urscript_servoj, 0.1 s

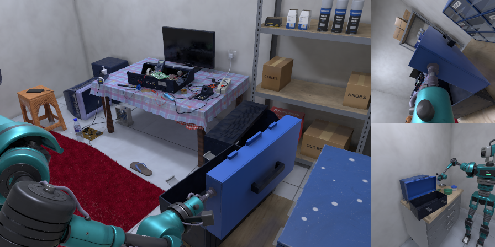R joints 63 124 -97 107 -95 -44 57, 272 -541 283, 98 -19 0, -13 -70 -70, 0. Torso joints 482. Camera -227 -821 813, 71 50 -50, 56 -83 -4
servoj([1.0961, 2.1674, -1.6872, 1.8752, -1.6658, -0.7664, 1.0016])
rq_move(255)
set_torso([0.482])

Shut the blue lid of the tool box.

servoj([1.1221, 2.1753, -1.7057, 1.9647, -1.6041, -0.7577, 0.7328])
